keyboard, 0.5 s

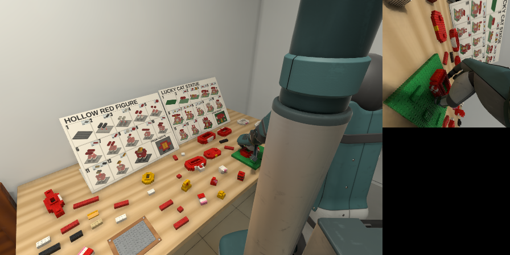R 261 508 710, 43 83 34, -63 0 78, 35, tips 13 12 124, 14 80 125, 6 45 62. Base. Camera 533, -1 47 88, 100 3 0

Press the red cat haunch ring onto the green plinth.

> r14 x13 thumb -5 -36 8 index -4 37 10
